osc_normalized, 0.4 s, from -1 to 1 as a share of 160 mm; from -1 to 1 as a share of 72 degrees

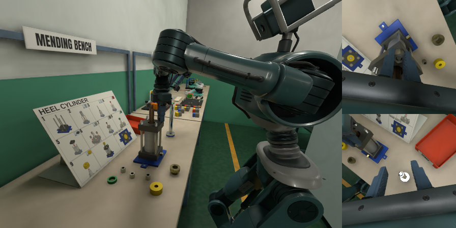R 459 -233 317, 45 45 -77, 71 -70 0, 46. L 457 -2 189, -1 1 -100, -63 78 1, 17. Base. Camera 255 674 430, 22 -93 -30, -97 -24 5

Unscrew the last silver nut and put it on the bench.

[0.000, 0.000, 0.000, 0.000, 0.000, 0.000, 0.17, 0.000, 0.000, 0.000, 0.002, -0.003, 0.653, 1.00, 0.000, 0.000, 0.000]
